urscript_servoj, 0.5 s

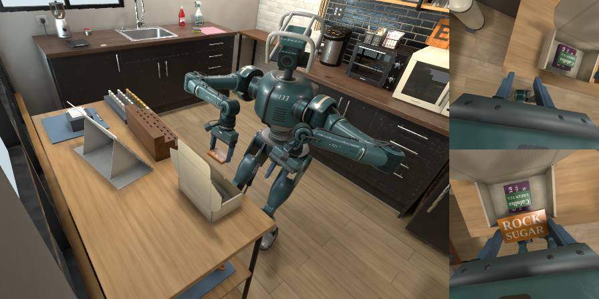R joints 99 13 -88 96 90 -91 83, 442 18 204, 17 0 -99, 0 -100 0, 89. L joints 96 76 -83 132 86 -81 58, 396 262 210, 36 -12 -93, 0 -99 13, 40. Torso joints 367. Base. Camera 1054 636 875, -58 -56 -60, -73 68 7
servoj([1.7275, 0.2247, -1.5395, 1.6722, 1.5638, -1.5960, 1.4461]) # right
rq_move(48) # right
servoj([1.6813, 1.3262, -1.4521, 2.3068, 1.5063, -1.4117, 1.0208]) # left
rq_move(161) # left
set_torso([0.367])
set_base([0.000, 0.000, 0.0000])

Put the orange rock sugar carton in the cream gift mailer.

servoj([1.7284, 0.2243, -1.5391, 1.6737, 1.5640, -1.5969, 1.4480]) # right
rq_move(62) # right
servoj([1.6817, 1.3283, -1.4517, 2.3090, 1.5064, -1.4112, 1.0209]) # left
set_base([0.024, 0.036, -0.0598])
